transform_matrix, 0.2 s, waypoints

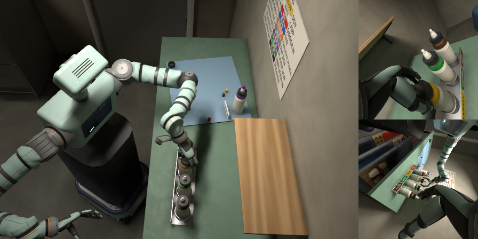R 406 -378 247, 84 9 -53, -10 99 0, 81, tips 13 -10 103, 18 89 104, 3 90 105. L 537 58 181, 0 0 -100, -98 20 0, 58, tips 13 -4 104, 20 -75 105, 5 -75 106. Base. Camera 792 -420 1306, -29 47 -83, 85 53 0
right matrix: -0.526 -0.105 0.844 0.406 -0.056 0.995 0.089 -0.378 -0.848 0.000 -0.529 0.247; gripper: 0.081; thumb: 0.013 -0.010 0.103; index: 0.018 0.089 0.104; middle: 0.003 0.090 0.105
left matrix: -0.199 -0.980 -0.002 0.537 -0.980 0.199 -0.003 0.058 0.003 0.002 -1.000 0.181; gripper: 0.058; thumb: 0.013 -0.004 0.104; index: 0.020 -0.075 0.105; middle: 0.005 -0.075 0.106
base: 0.000 0.000 0.000

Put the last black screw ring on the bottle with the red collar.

right matrix: -0.526 -0.105 0.844 0.406 -0.056 0.995 0.088 -0.378 -0.848 -0.001 -0.529 0.247
left matrix: -0.201 -0.980 -0.003 0.537 -0.980 0.201 -0.003 0.059 0.003 0.003 -1.000 0.202
